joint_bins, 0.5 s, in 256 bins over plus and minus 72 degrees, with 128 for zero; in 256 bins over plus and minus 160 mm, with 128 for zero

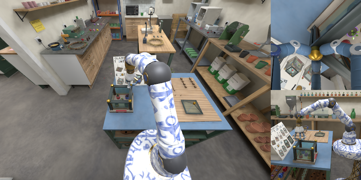R joints -19 35 2 79 0 66 -83, 558 189 1045, -1 1 -100, -24 97 1, 19, tips 0 -18 131, 15 7 132, -15 9 132. Torso joints 582. Base. Head 0 49. Camera 19 151 1604, 66 0 -75, 0 -100 0

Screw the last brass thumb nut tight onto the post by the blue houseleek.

112 129 103 128 143 128 230 7 128 128 128 128 128 128 128 128 128 128 128 128 128 128 128
